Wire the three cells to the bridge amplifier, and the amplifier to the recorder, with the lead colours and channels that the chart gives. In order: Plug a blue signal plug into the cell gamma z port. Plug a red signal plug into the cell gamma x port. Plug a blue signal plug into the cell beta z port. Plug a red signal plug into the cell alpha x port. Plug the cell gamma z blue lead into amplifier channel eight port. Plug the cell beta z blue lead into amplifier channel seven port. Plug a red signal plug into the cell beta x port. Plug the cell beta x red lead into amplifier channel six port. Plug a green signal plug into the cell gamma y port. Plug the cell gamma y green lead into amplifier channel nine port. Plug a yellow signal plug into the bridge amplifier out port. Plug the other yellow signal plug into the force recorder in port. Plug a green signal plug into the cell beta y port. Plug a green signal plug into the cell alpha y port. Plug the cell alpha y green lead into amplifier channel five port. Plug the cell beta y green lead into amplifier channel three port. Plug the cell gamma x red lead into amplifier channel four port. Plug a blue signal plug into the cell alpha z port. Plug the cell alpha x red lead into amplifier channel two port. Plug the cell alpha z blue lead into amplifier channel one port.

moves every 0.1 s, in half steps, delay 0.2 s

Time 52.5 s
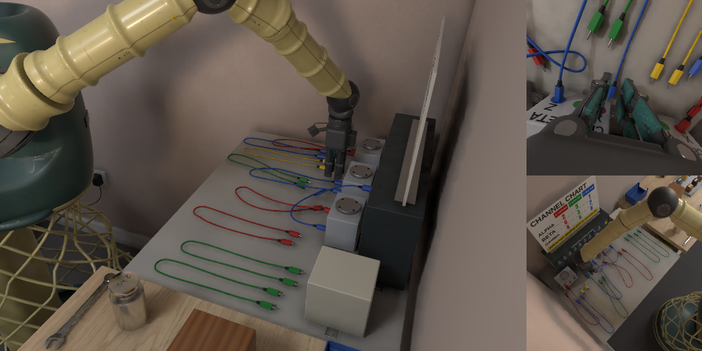C533 R554666509501600499537500593020e477530460

R498520501
R500512500
hold
R500500500500500500490
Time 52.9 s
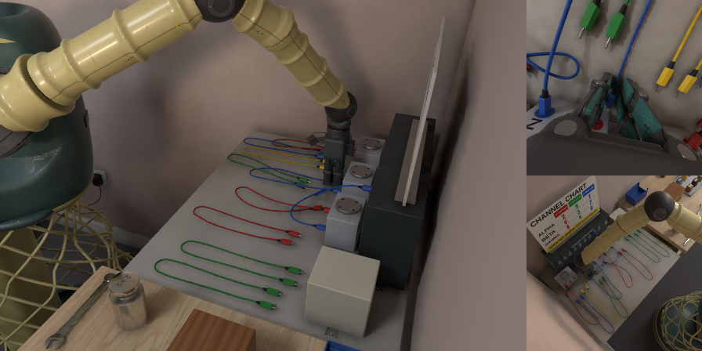C533 R553671509501600500537500593020e478533461

R500500500500500500480
hold
hold
hold
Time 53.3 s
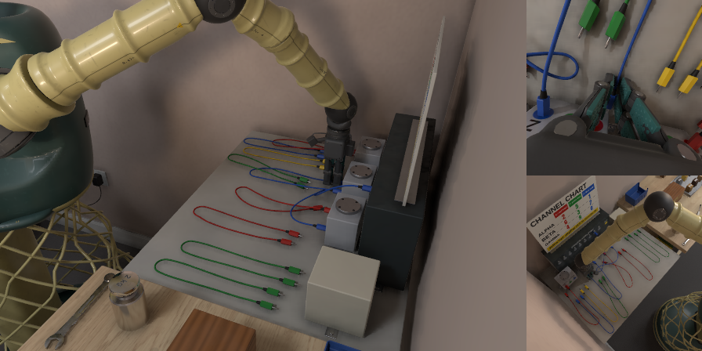C533 R554671509501600500537500593013e478533461

hold
R500482500
R500460500
R500430500
R499408498e473448478
R500396497e469444474
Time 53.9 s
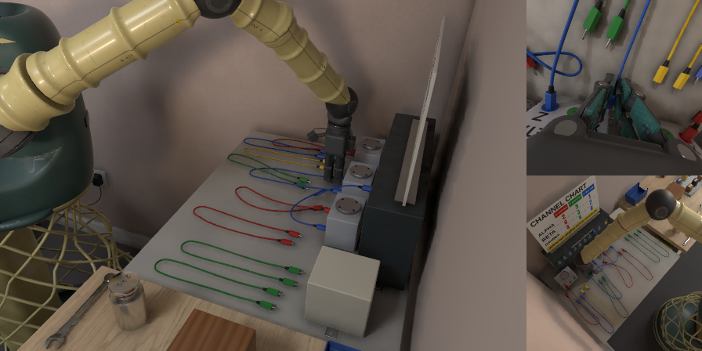C533 R553663509501600500537500593013e476528459

R501396492e469448474
R503416463
R503440429
R503466405
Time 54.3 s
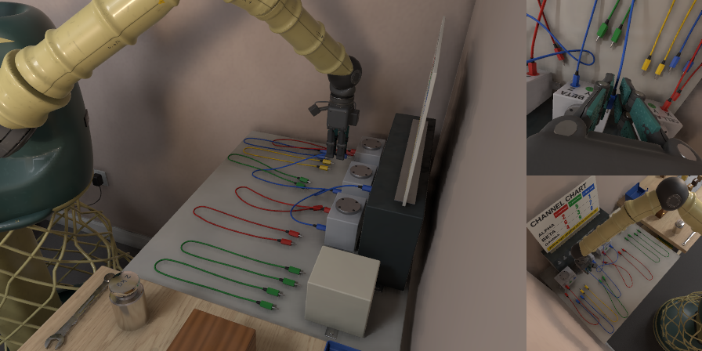C533 R553644508501600500537499593013e470519455

R505482395e486484425
R505490395e489490425
R504488397500502500500e486490428
R503490400e485492434
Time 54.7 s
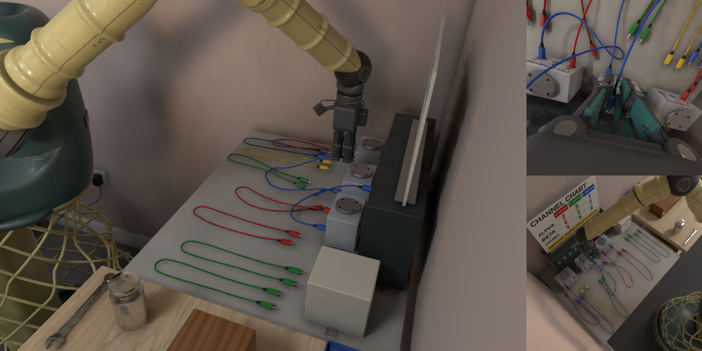C533 R554637484501600500537499593013e465513437

R504490407e486496441
R503492429e489498457
R502496453e492498472
R500496479e497498490
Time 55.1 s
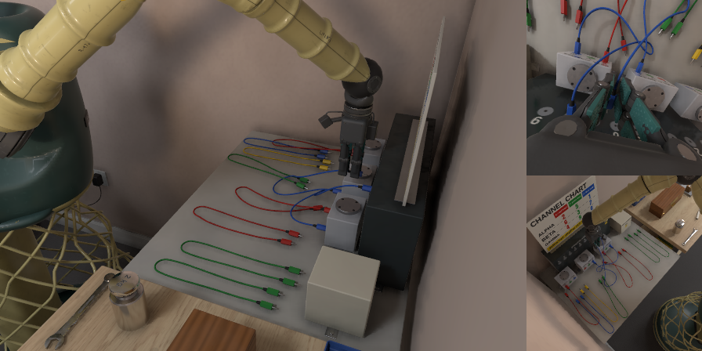C533 R555635465501600501538499592013e462512424

Re499500496
hold
hold
hold
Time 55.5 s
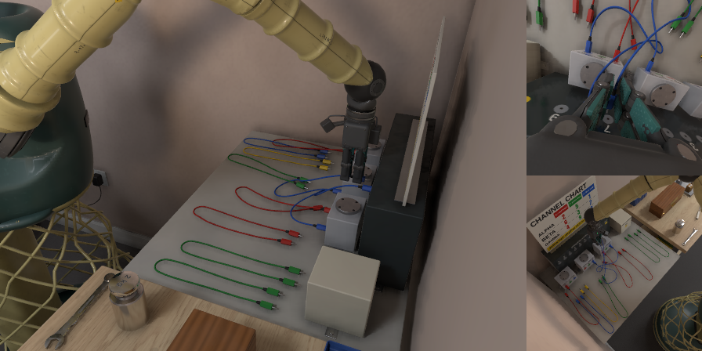C533 R555635462501600500538499592013e462512422

R504498502
R510498502
R511498504
R510500502
R510498499
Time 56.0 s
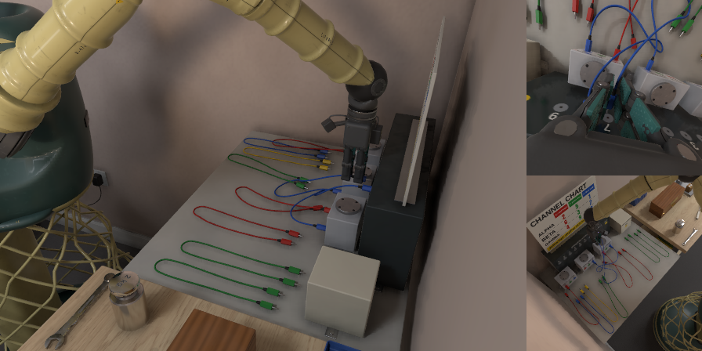C533 R556635462501600500538499592013e462512423

R510498499
R510500497
R510500497
R510498497
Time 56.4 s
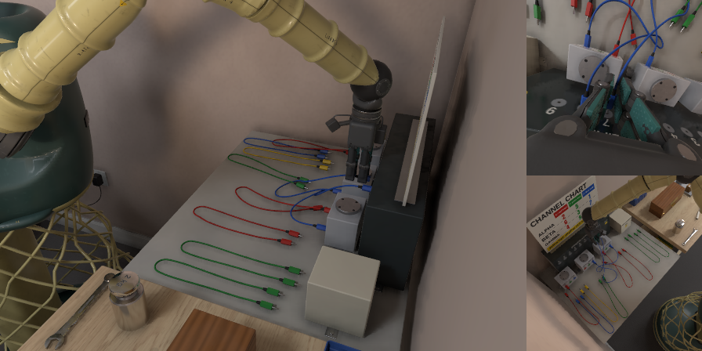C533 R558635462501600500538499592013e464514423

R512500495
R513500494499500498500
R512500495
R516500494
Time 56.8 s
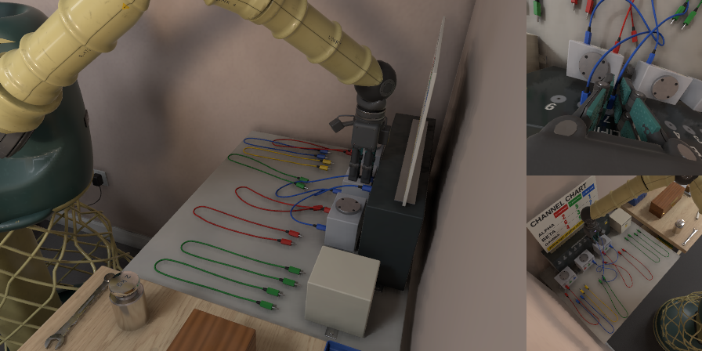C533 R560635461501600500538499592013e464515423

R518500493
R516500494
hold
R504500499
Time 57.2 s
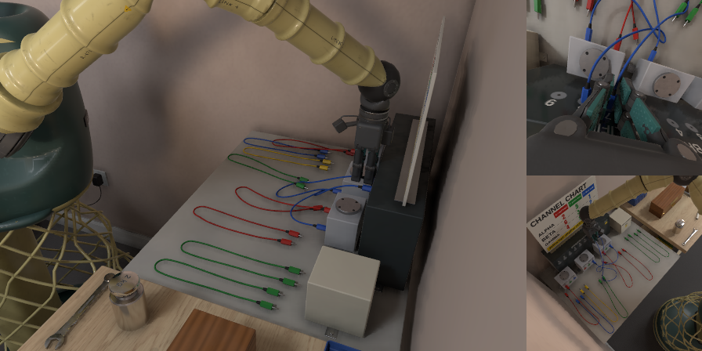C533 R561635461500600500538500592013e465516424

R500500500
R497498500
R497498500
hold
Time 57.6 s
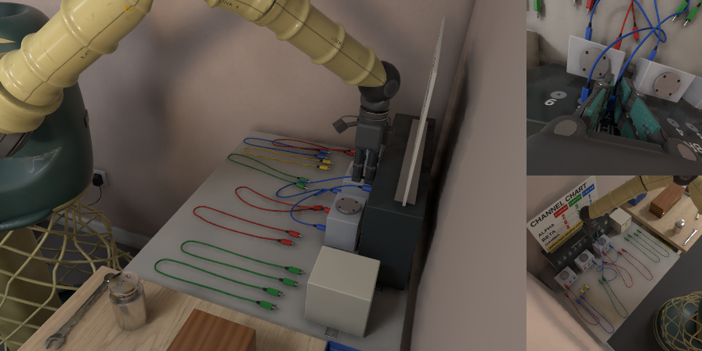C533 R561635461501600500538500592013e465516424

hold
R498498501500502500510
R498498501500502500507
hold
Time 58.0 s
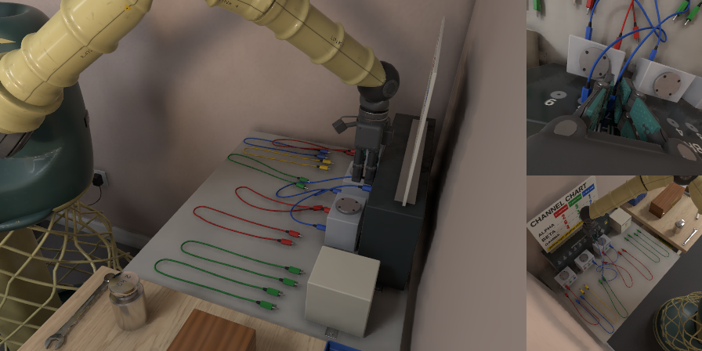C533 R561635461501600500538500592017e465515424

hold
R498494501
R498478501
R490462495500498500500
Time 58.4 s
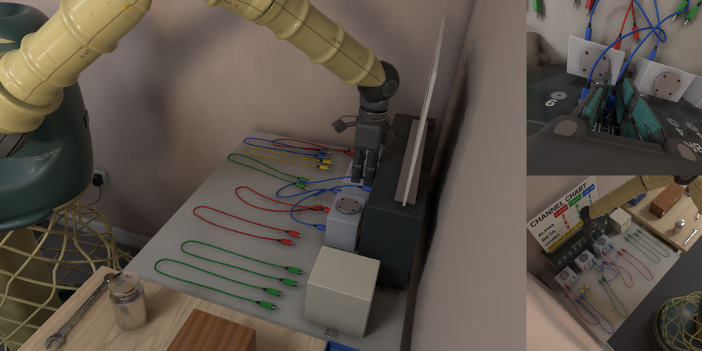C533 R561635461501600500539500592020e465515424

R469454482e467468470
R444464469500496500500e455460457
R427488457500494500500e450460451
R417510452500494500500e451466449
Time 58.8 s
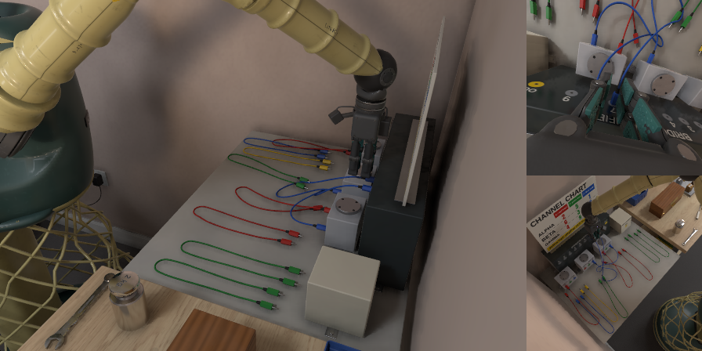C533 R555627457502600500537499593020e458508419

R415518449498494501500e451470449
R415518449498494501500e453472451
R415522449498494501500e454478452
R424534457500494503500e467488462
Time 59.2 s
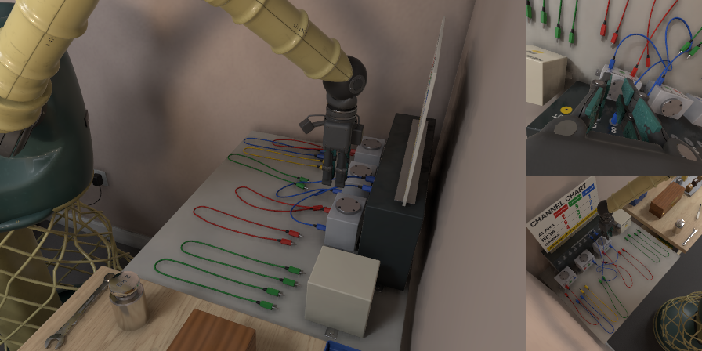C533 R539629448502600500533500594020e450503410

R450556472e496504483
R476566484e518516500
R490558495e524520506
R497536500e518514506
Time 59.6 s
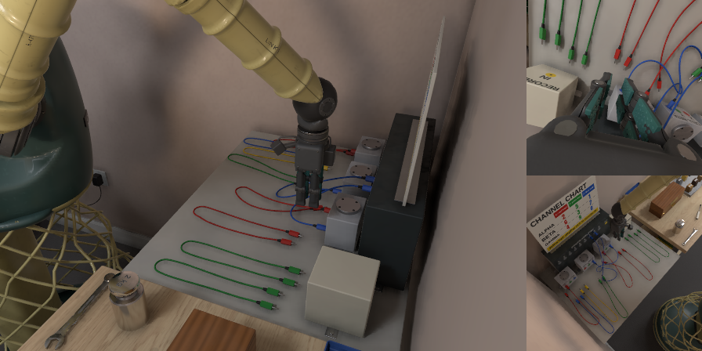C533 R526639440501600500530499595020e443500403

R498514501
hold
hold
hold
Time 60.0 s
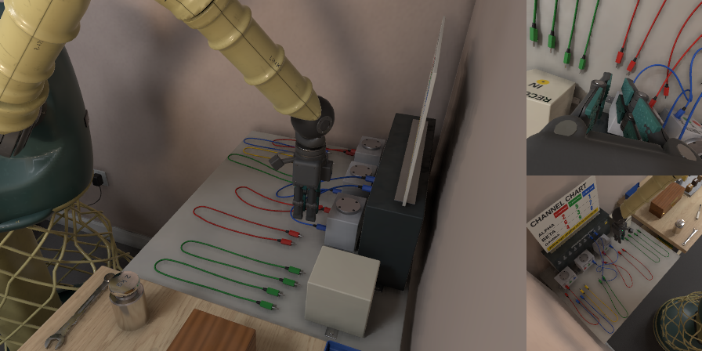C533 R525645440501600500530500595020e447504404

R487510503
R472522508
R455538515500502500500
R443550520
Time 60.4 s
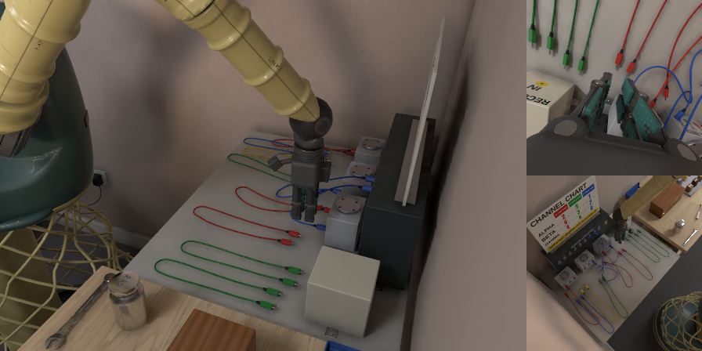C533 R524647440501600500530500595020e447503404

R443566517500502500500e520506533
R454572513e531516534
R475568508500502500500e535524528
R490556503
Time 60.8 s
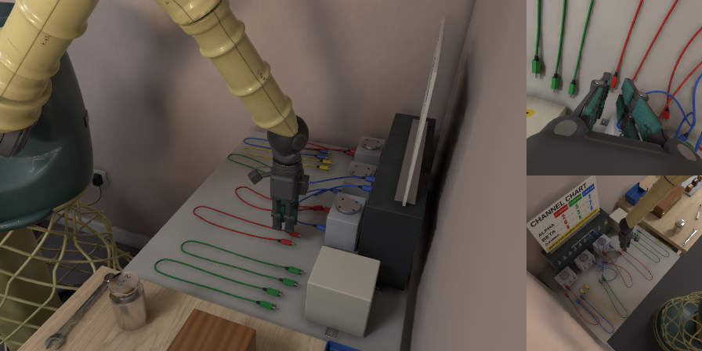C533 R513659444501600500532500595020e450503410

R498540501
R500524500
R500512500
hold
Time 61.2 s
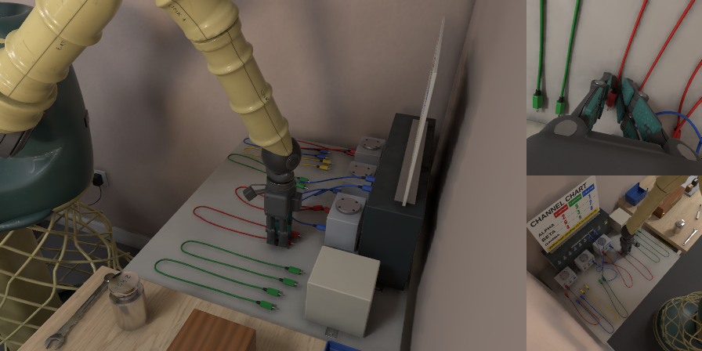C533 R511670444501600500532500595020e457508415

hold
R498500501500500500480
hold
hold
hold
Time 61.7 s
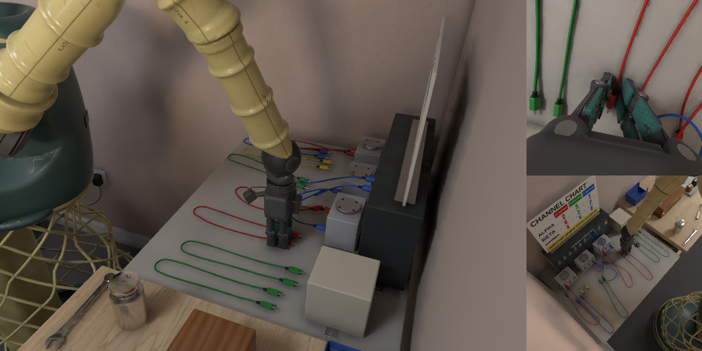C533 R511671444501600500532500595014e458509416

hold
hold
R500482500
R501460502
R502434509
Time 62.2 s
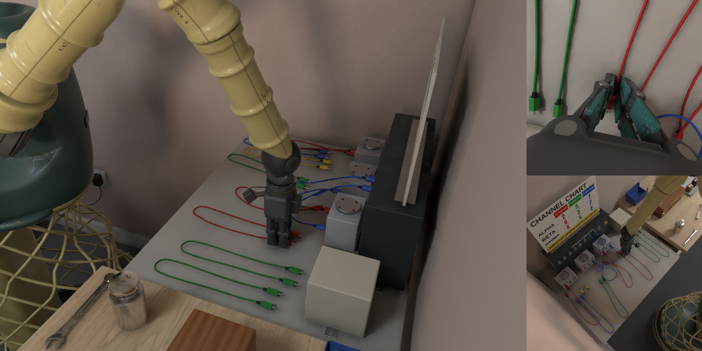C533 R511671444501600500532500595013e458509416

R506418519e456462482
R517418541e465466496
R525432563500502500500e483476520
R533454582e504488544
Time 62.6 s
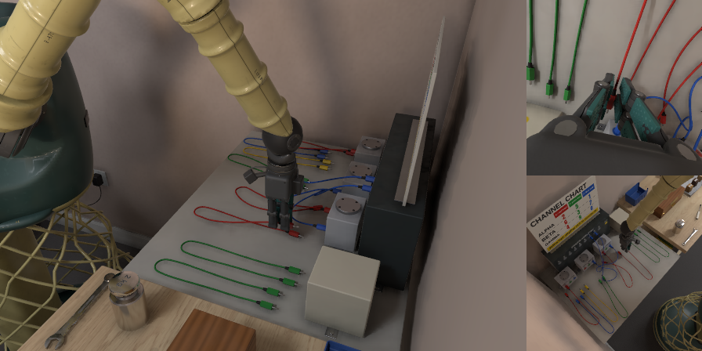C533 R512654449501600500532500595013e449501413

R537472592500502500500e518502555
R539482598500504500500e525508560
R539484595
R539484595502502499500
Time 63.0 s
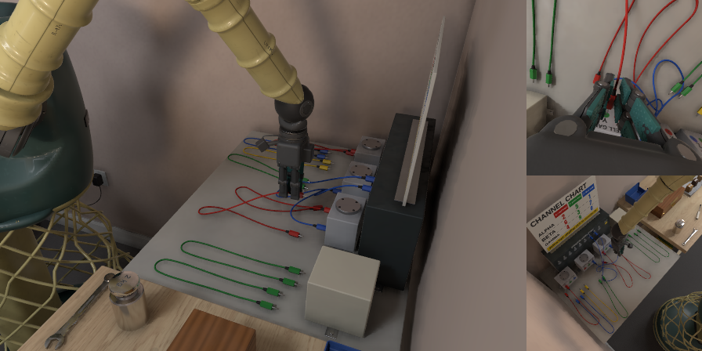C533 R519647465501600499534500594013e450500421

R538484597502502499500
R539484598502504499500
R538486597e524520559
R543492593502502499500e527526556
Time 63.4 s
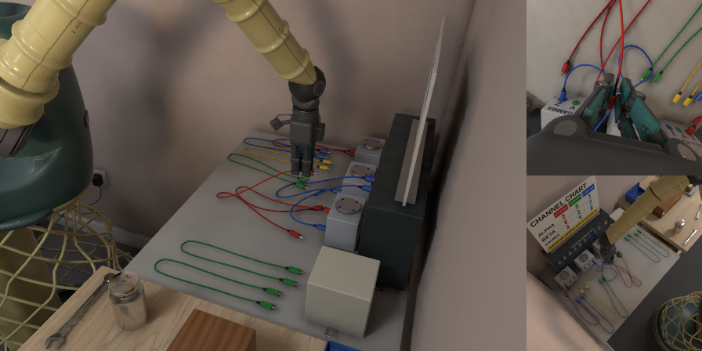C533 R529643488501600499536500593013e457503439

R546506587502504499500e531536561
R550534565
R552564539
R547580512
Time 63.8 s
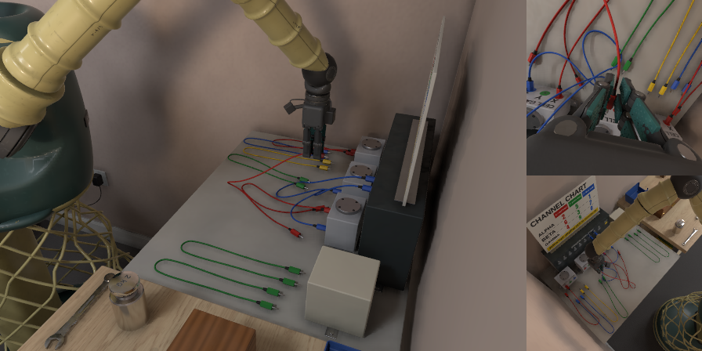C533 R539645506501600499539500592013e464511452

R539582493
R526562488
R518540490e523532496
R510518494
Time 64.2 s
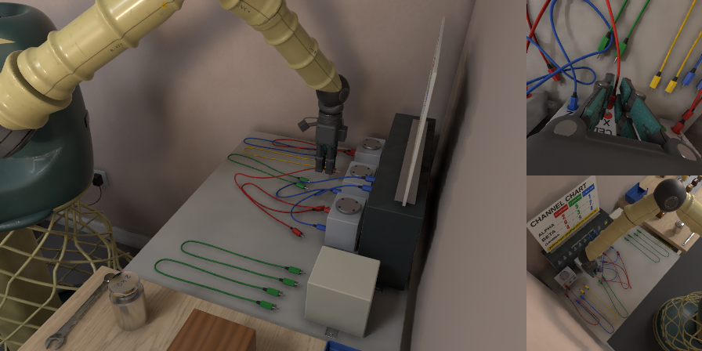C533 R547660507501600500539500592013e471521456

R502508496500500500500
hold
hold
hold
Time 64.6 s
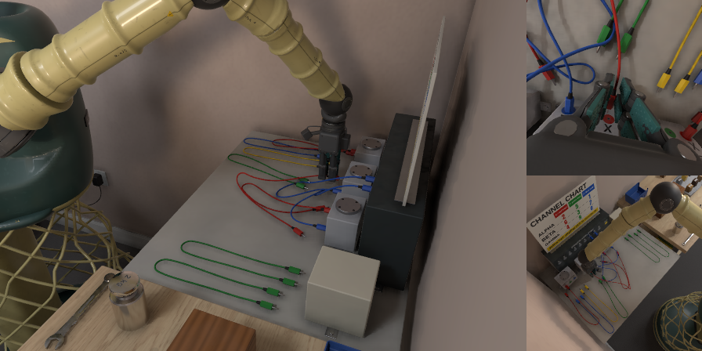C533 R549664506501600500538500592013e475526455

R501498502
R507498502
R511498504
R511500504
R510500502
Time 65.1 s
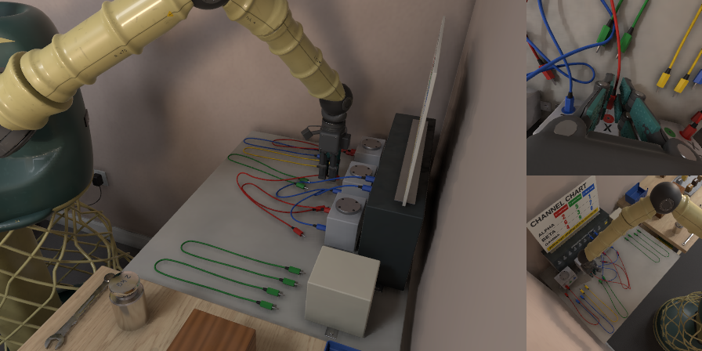C533 R549663506501600500538500592013e475526455

R510500499
R509500498
R510500497
R510498497
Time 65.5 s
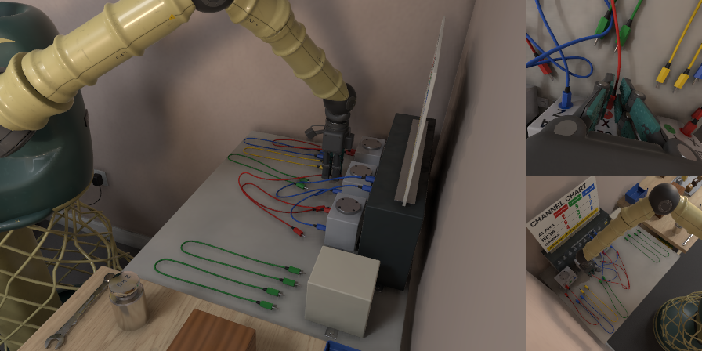C533 R552663506501600500538500592013e476528456

R512498495
R513498494
R515498495
R515498495
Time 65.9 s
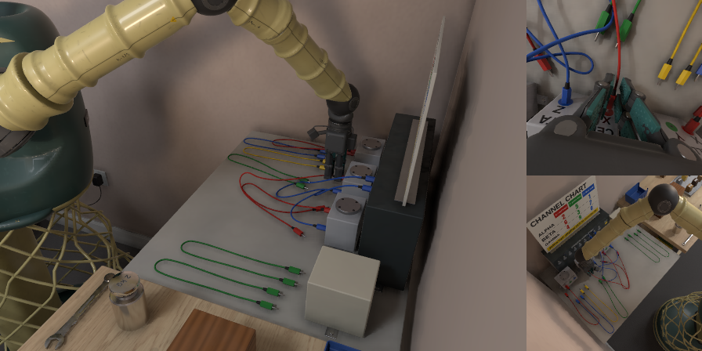C533 R553663505500600500538500592013e476529455

R516500494
R518500493
hold
R507498496
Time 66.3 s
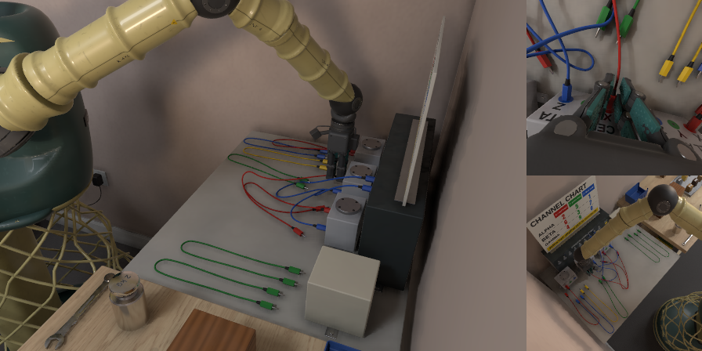C533 R555663505500600500539500592013e477530455

R503500500
R498500501
hold
R498498501
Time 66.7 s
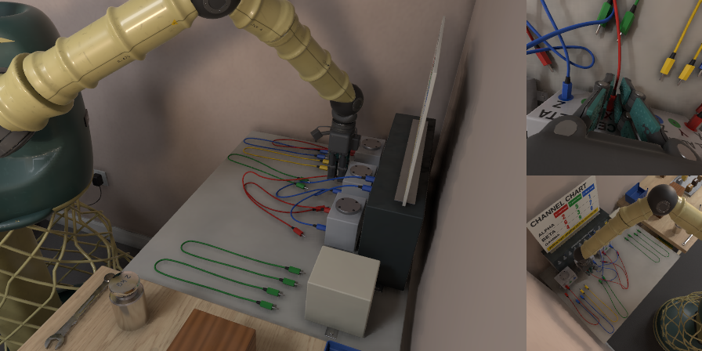C533 R555663505501600500538500592013e477530455

hold
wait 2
R497498500500500500510
R497498500500500500507
hold
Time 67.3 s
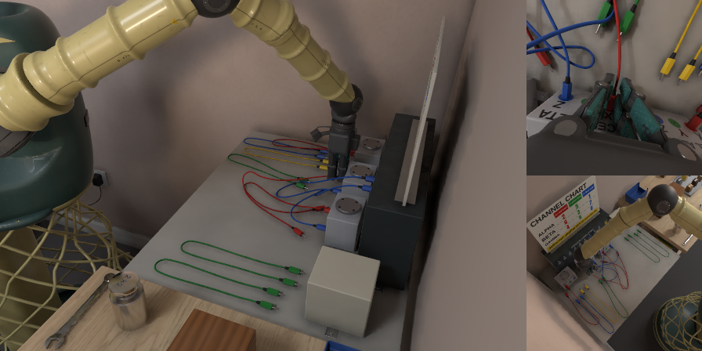C533 R555663505501600500538500592013e477529455

hold
hold
R501484502
R500464500
